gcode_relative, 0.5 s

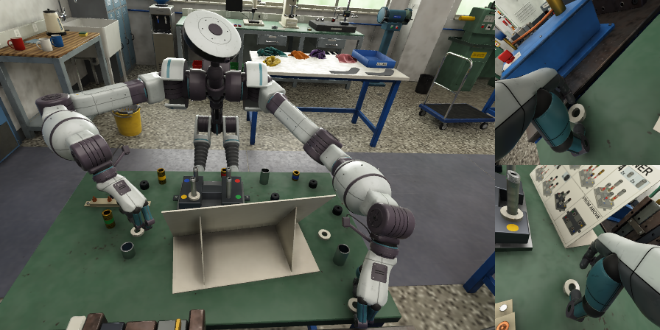R 807 -228 45, -1 0 -100, 65 76 0, 31, tips 23 22 135, 24 93 137, 9 54 93. L 1072 393 0, 0 0 -100, -94 34 0, 30, tips 24 -23 134, 24 -93 135, 8 -54 93. Base. Camera 1422 32 717, -81 9 -58, 7 100 6

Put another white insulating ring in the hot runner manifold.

T1 G91 G1 X3.4 Y-5.0 Z-4.2 A0.1 B-0.2 C0.7 S31.2
T2 G91 G1 X0.0 Y0.0 Z0.0 A0.0 B0.0 C0.0 S29.0
T2 M100 (thumb) 0.0 -2.1 0.0
T2 M100 (index) 0.0 2.0 0.0
